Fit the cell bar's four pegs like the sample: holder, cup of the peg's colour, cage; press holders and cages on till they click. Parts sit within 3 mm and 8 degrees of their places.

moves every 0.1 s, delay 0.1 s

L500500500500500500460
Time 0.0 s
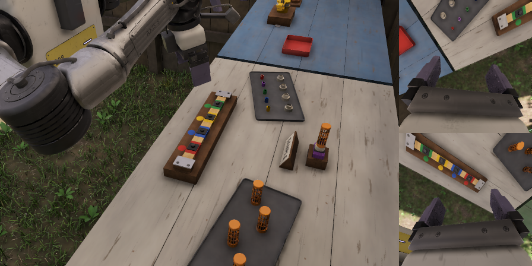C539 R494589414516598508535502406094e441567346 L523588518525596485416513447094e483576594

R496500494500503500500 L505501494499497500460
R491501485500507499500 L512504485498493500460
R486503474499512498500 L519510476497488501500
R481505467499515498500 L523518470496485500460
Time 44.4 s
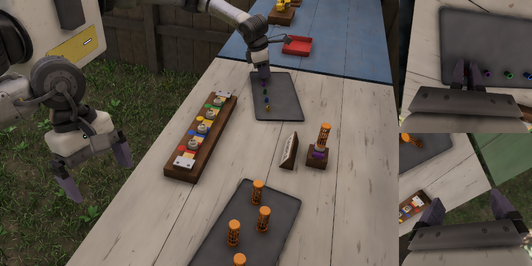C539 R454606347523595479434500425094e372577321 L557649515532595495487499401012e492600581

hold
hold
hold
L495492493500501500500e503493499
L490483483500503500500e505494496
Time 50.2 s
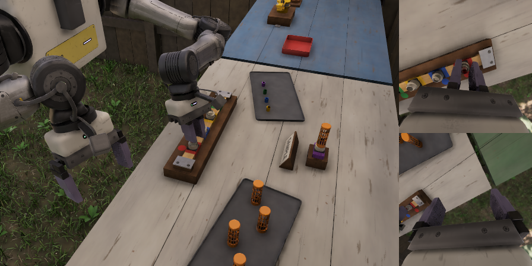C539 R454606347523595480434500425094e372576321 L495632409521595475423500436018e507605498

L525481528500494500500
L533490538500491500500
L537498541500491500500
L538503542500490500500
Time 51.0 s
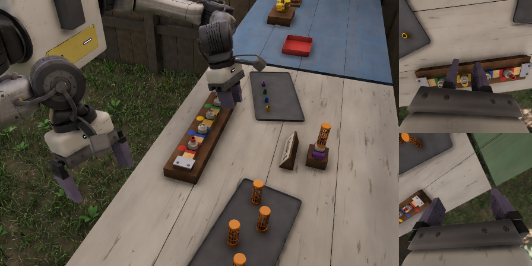C539 R454606347523595480434500425094e372576321 L521627439526595481441500420028e512601525

L537511542500491500500
L537512542500490500500
L537514541500490500500
L537516541500491500500
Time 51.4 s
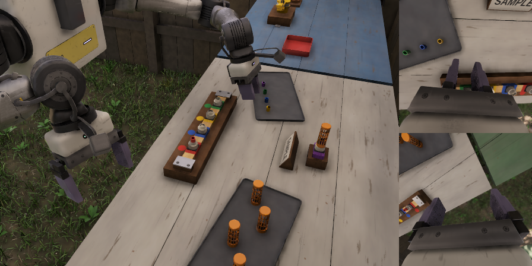C539 R454606347523595480434500425094e372576321 L537632457528595484452499412028e510602541

L536518539501491500500
L531519535501492500500
L526519529500494499500
L517518519500496499500
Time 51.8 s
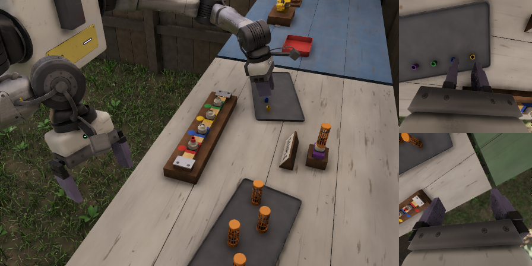C539 R454606347523595480434500425094e372576321 L551640472529595488463500407028e506603552

L509515511500497500500
L503508503
L501503501
hold
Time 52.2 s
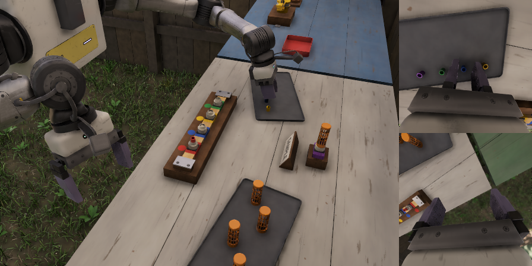C539 R454606347523595479434500425094e372576321 L555645476530595489466500406028e505605555

hold
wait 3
L500504500
L500509501500500500492
L499511501
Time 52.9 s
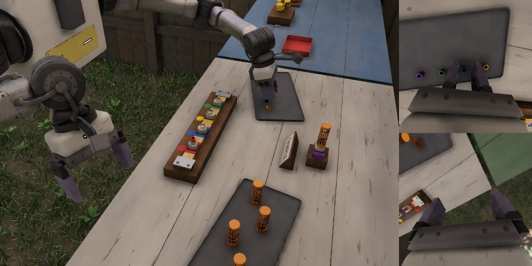C539 R454606347523595479434500425094e372576321 L555646477530595489466500406028e505605555

L499509500
L500505500
hold
hold
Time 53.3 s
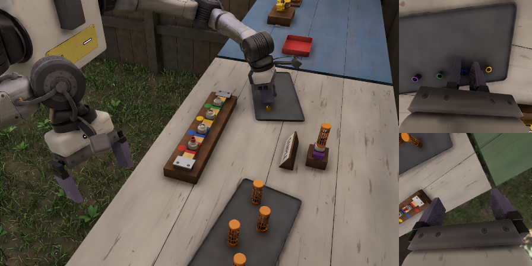C539 R454606347523595479434500425094e372576321 L555649477530595489466500406020e504607555

L500501500500500500489
hold
hold
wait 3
L495491496500501500500
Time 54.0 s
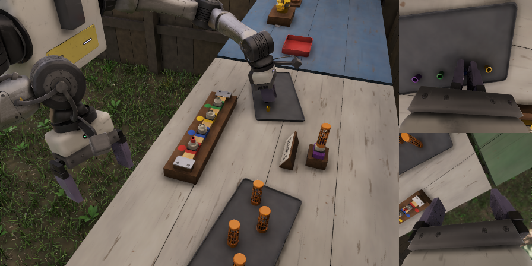C539 R454606347523595479434500425094e372576321 L555649477530595489466500406011e504607555

L490482491500503500500
L482476482500505500500
L475477475500506500500
L468479469500507500500
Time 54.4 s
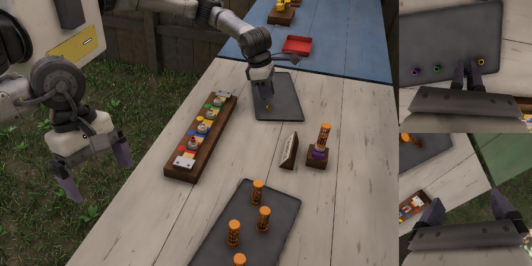C539 R454606347523595480434500425094e372576321 L551643473530595488463500407011e505605554

L466483467500508500500e507495482
L465485466500508500500e508494477
L465486467500508500500
L464487466500509500500
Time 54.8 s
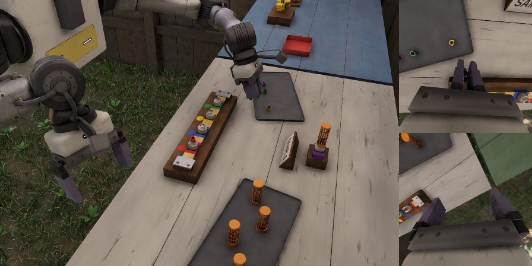C539 R454606347523595479434500425094e372576321 L537635459528595485453500412011e508603546

L463489465500509501500
L463491465500509501500
L463493465500508500500
L463495465500508500500
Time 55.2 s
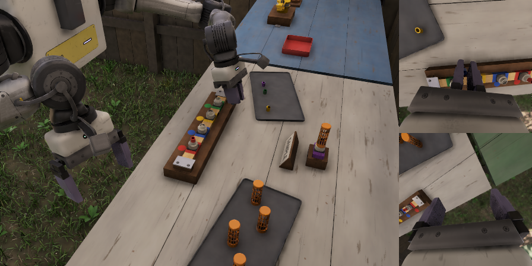C539 R454606347523595479434500425094e372576321 L521631445526595481442500419011e511603534

L464497465500509500500
L467501469500508500500
L472505474500507500500
L481509483
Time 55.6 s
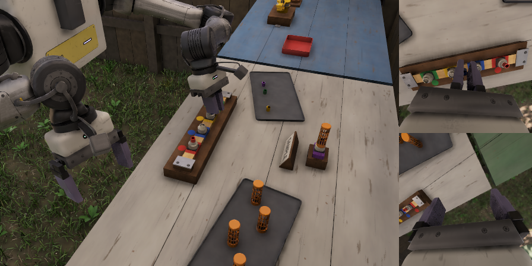C539 R454606347523595479434500425094e372576321 L506629431524595479433500426011e511604519

L490510490500502500500
L496507496
hold
hold
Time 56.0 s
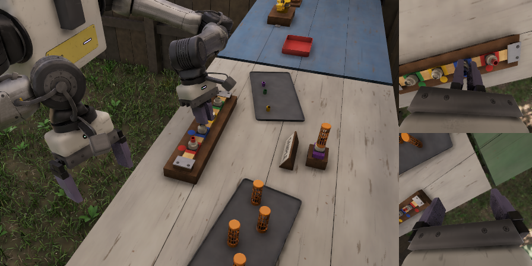C539 R454606347523595479434500425094e372576321 L501633425523595478430501429011e510606513

hold
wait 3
L500502501
L500504501
L500505501
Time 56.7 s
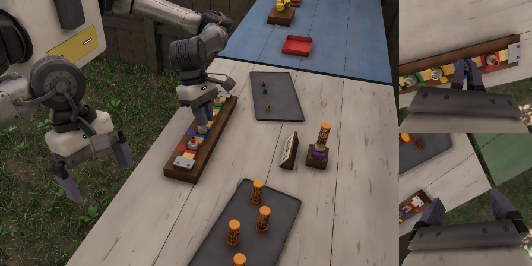C539 R454606347523595479434500425094e372576321 L501633426523595478430500429011e510606514

L500504500
L501504500
L501503500
L500502500
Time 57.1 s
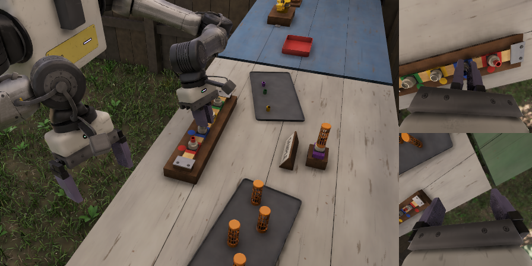C539 R454606347523595479434500425094e372576321 L501635426523595478430500429011e509607514

hold
hold
L500500500500501500507
hold
hold
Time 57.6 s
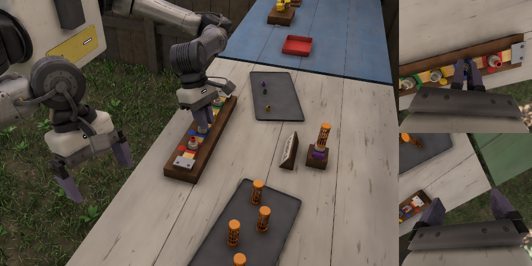C539 R454606347523595479434500425094e372576321 L501636426523595478429500429011e509607514

hold
hold
hold
L500487500500499500510
L503475502
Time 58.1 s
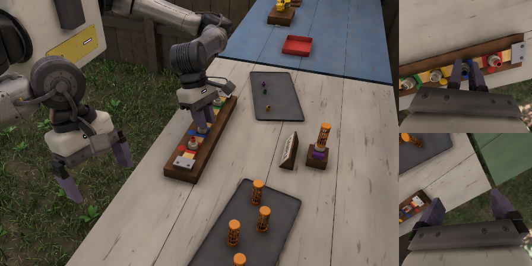C539 R454606347523595479434500425094e372576321 L501636426523595478429500430018e509607514

L516473510499497500500
L530481521500494501500
L540491530500492501500
L545500533500491500500
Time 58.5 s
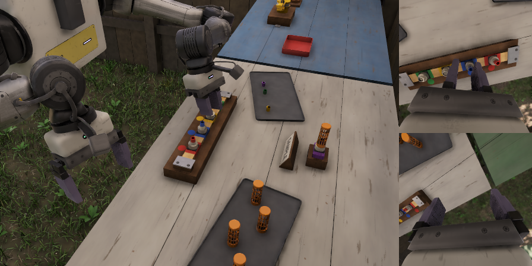C539 R454606347523595479434500425094e372576321 L507626430523595478432500426028e511602518

L546508533500491500500
L546511533500491500500
L545514533500491500500
L545516532501491500500
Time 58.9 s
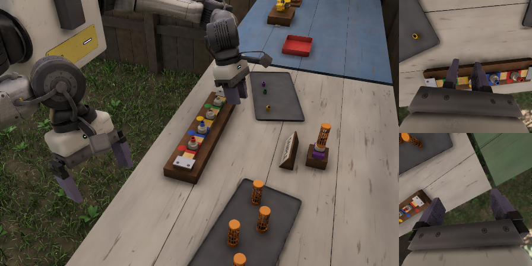C539 R454606347523595480434500425094e372576321 L526628444526595481443499418028e511602532

L544519532501491500500
L542521530500491500500
L537522527500492499500
L530523522500494499500
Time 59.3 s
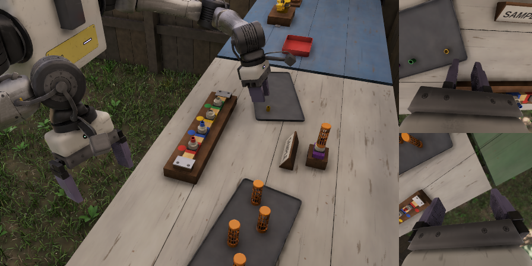C539 R454606347523595480434500425094e372576321 L545636457527595485454499411028e509603542

L519521514500496500500
L510516507
L504509502
hold
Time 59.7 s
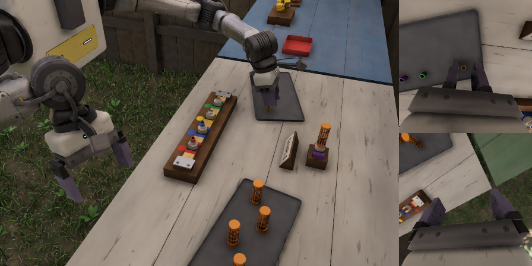C539 R454606347523595480434500425094e372576321 L554644464528595487460500409028e508606544

hold
hold
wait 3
L499504500
L499509500500500500492
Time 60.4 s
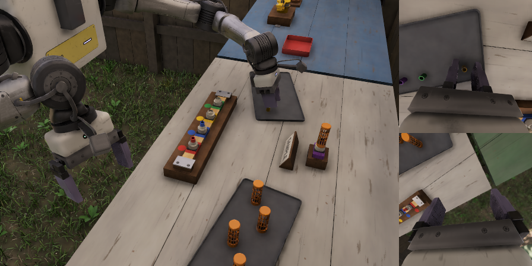C539 R454606347523595479434500425094e372576321 L554645464528595487460500409028e508606544

L499511500
L500510500
L500506500
hold
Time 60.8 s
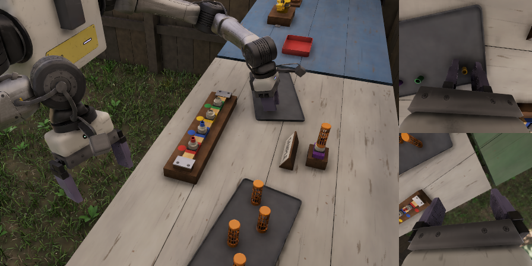C539 R454606347523595479434500425094e372576321 L554649464528595487460500409028e507608544

hold
L500500500500500500490
hold
hold
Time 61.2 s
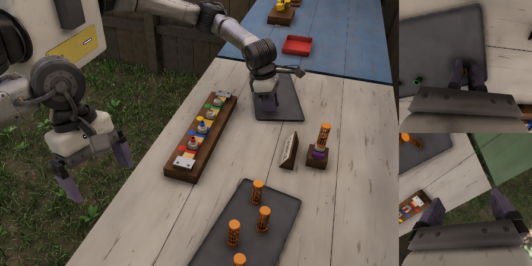C539 R454606347523595479434500425094e372576321 L554649464528595487460500409012e507608544

L500500500500500500497
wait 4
L495490498
L489480495500501500500
L480473490500503500500
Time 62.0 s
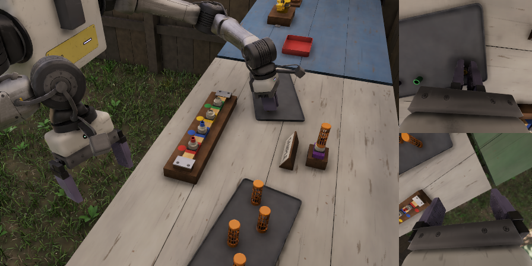C539 R454606347523595479434500425094e372576321 L553648464528595487460500409011e507608544

L471474486500505500500
L462475482500507500500
L458479481500507500500
L456482480500507500500e504494490
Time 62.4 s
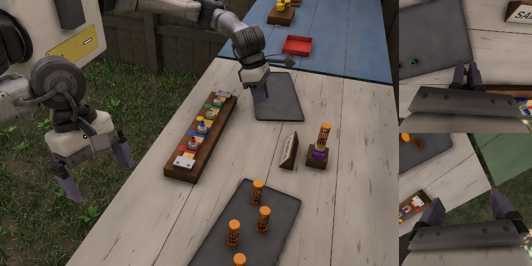C539 R454606347523595480434500425094e372576321 L542637458528595485453500411011e508604544

L456484479500507500500
L455488478500508501500
L454492479500508501500
L458498481500507500500
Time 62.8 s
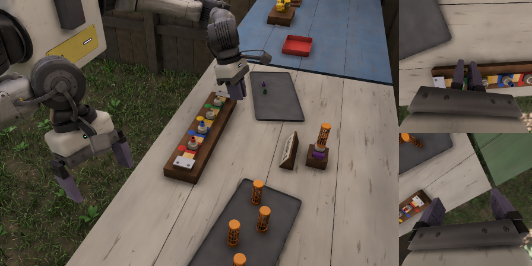C539 R454606347523595480434500425094e372576321 L523630450526595482444500417011e510603538

L465503484500505500500
L477508489500504500500
L488511494
L495508498
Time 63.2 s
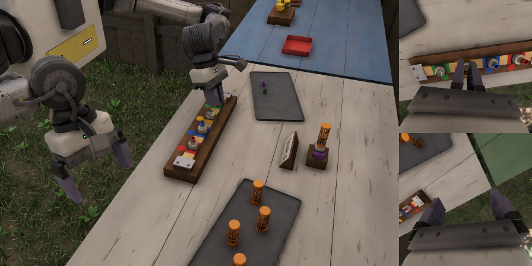C539 R454606347523595479434500425094e372576321 L508631443525595480438500422011e510605531

hold
L500500500
hold
hold
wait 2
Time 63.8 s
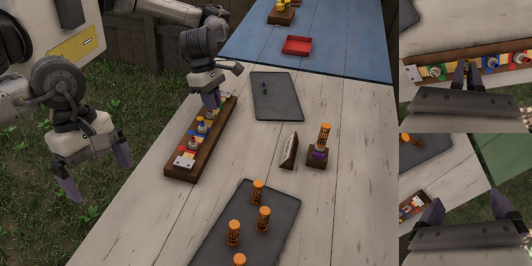C539 R454606347523595479434500425094e372576321 L507633442525595480437500422011e510606530

L501501500
L501503500
L500505500
L499505500
L500504500
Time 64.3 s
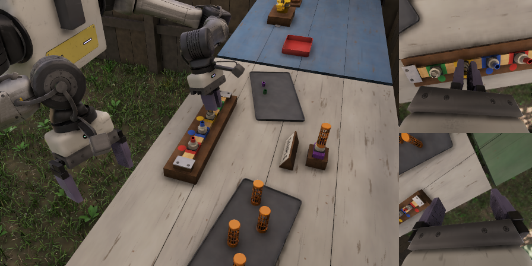C539 R454606347523595479434500425094e372576321 L507634442525595480437500422011e510607531

L500503500
hold
hold
L500502500500500500508
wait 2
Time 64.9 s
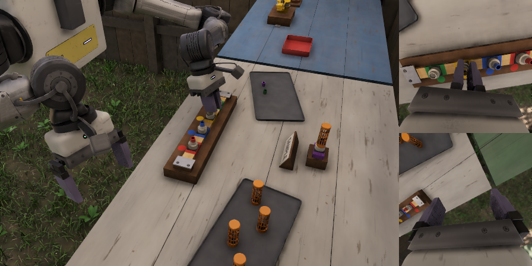C539 R454606347523595479434500425094e372576321 L507635442525595480437500422011e509607531

hold
hold
hold
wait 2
L500487500500500500509
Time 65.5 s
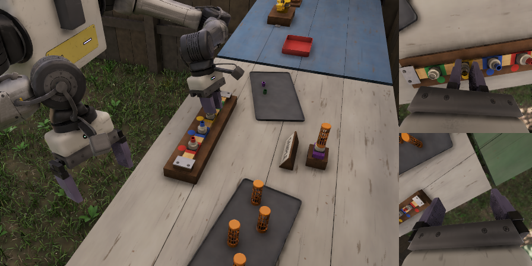C539 R454606347523595479434500425094e372576321 L507636442525595480437500422019e509608531

L503474503
L515472514500497500500
L528481526501493501500
L537492536501491501500
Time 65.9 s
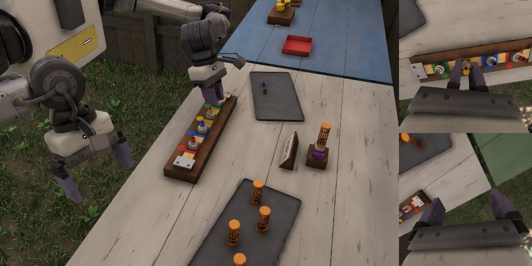C539 R454606347523595479434500425094e372576321 L509628444525595480438500421021e510603532

L540501540500490500500
L541508541500490500500
L541511540500490500500
L542513540500490500500
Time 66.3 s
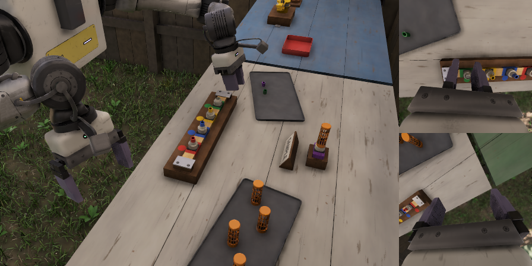C539 R454606347523595480434500425094e372576321 L526627460527595484450500413028e508601547

L541516540500490500500
L540518539501490500500
L538521537501491500500e492499520
L533523533500492500500
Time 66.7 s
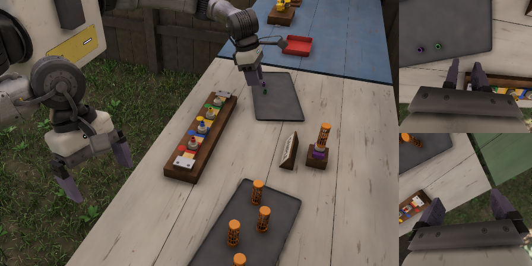C539 R454606347523595480434500425094e372576321 L543633477528595489463500407028e504602559

L528523528500493500500
L518520517500495500500
L509516509
L503509502
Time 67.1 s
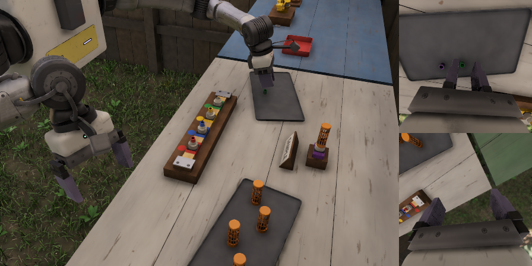C539 R454606347523595480434500425094e372577321 L555643489528596492472500404028e502603564

hold
hold
L500500500
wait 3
L500504499
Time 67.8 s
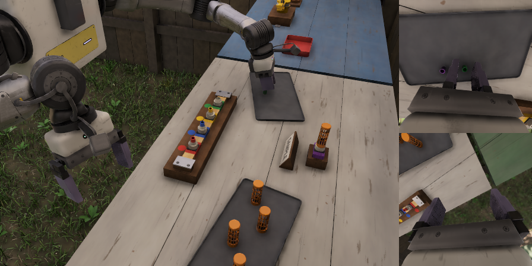C539 R454606347523595479434500425094e372577321 L555645490529595492473500404028e501604564

L500509499500500500493
L499511499
L499510500
hold
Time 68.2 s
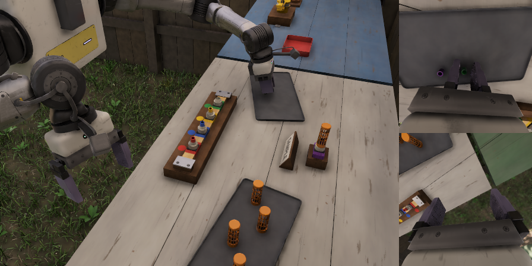C539 R454606347523595479434500425094e372577321 L555649489529595492473500404021e501605564

hold
hold
L501500500500500500489
hold
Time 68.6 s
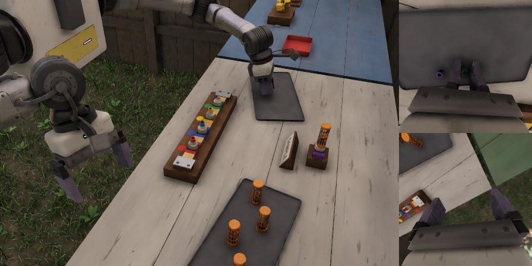C539 R454606347523595479434500425094e372577321 L555649489529595492473500404017e501605564

L500500500
L500500500500500500497
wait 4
L495490497
L490480493500501500500
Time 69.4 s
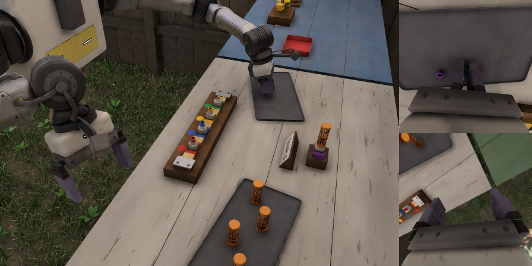C539 R454606347523595479434500425094e372577321 L556649489529595492473500404011e501605564

L482473486500504500500
L474474481500506500500
L466475475500507500500
L462478473500507500500
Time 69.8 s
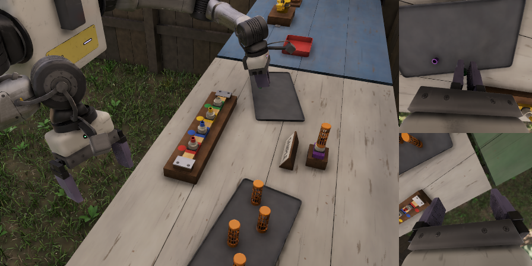C539 R454606347523595480434500425094e372577321 L548640484528595490468500405011e502603563

L461482471500507500500
L460485470500508501500
L459488470500508501500
L460492471500508500500e508499478
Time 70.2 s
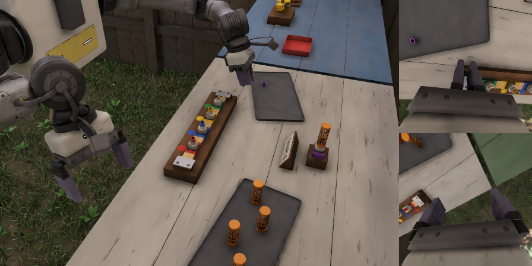C539 R454606347523595479434500425094e372577321 L532632472527595487458500409011e505602557

L463498473500508500500
L468503477500507500500
L479508485500504501500
L489511492500502501500
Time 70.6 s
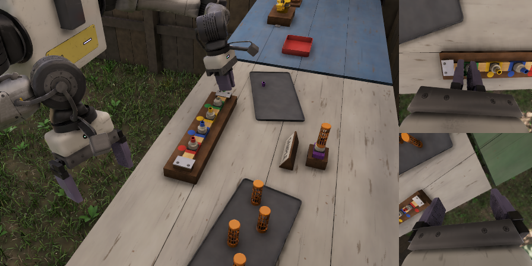C539 R454606347523595479434500425094e372576321 L516630461526595485448500414011e508603548

L496508497
hold
hold
hold
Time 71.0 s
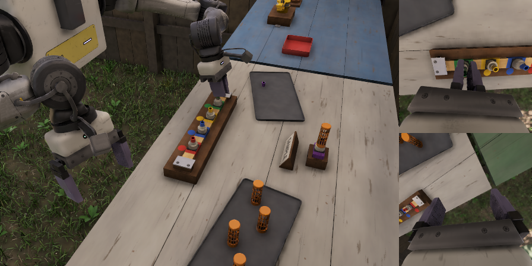C539 R454606347523595479434500425094e372576321 L514633459525596484447500415011e508605546

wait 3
L500502500
L500504501
L500505501
L500504500
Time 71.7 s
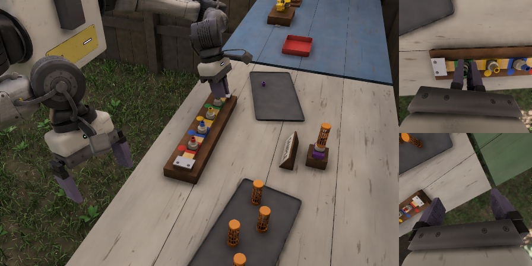C539 R454606347523595479434500425094e372576321 L514634459525596484447500415011e507605546

L500503500
L500503500
L500502500
hold
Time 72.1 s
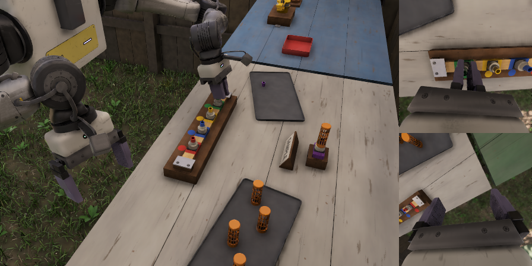C539 R454606347523595479434500425094e372576321 L514635459525595484447500415011e507606547

hold
L500500500
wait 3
L500500500500500500508
L500501500
hold
L500501500
hold
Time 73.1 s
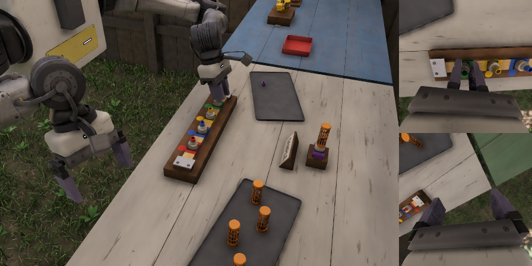C539 R454606347523595479434500425094e372576321 L514635459525596484447500415019e507606547

hold
R512500504500498500460 L500489501
R526501508500496499460 L500476503500499500500
R539503512500494499460 L503465512500497499500
R545505515500493499500 L505463522500495500500
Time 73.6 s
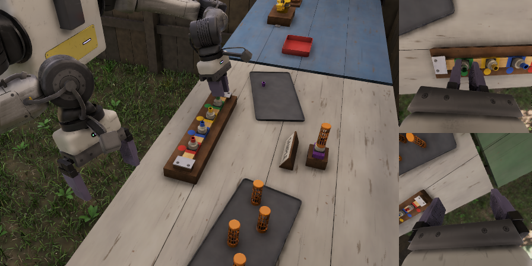C539 R459606349524595480436500423094e377577321 L513631460525596484447500415019e508604547

R549507517499492499500 L506466534500492500500
R551509518499491499460 L506470542500490500540
R553511518499491499461 L507475547500488500540
R553512517500492499500 L507479549500487500540
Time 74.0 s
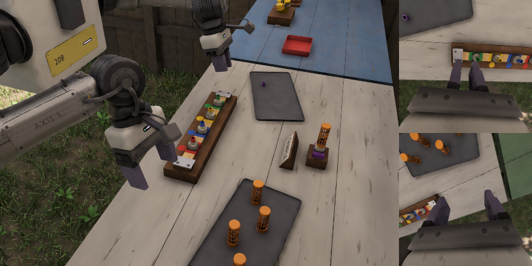C539 R479609355527595482445500417068e397579323 L516616472527595487457500410019e507596557

R552514517500492499500e544504515 L507484550501487500540
R550515517499492498500 L507487551501488500540
R550516516499492498500 L508489552500488500540
R550518516500491499500 L508491552500487500540
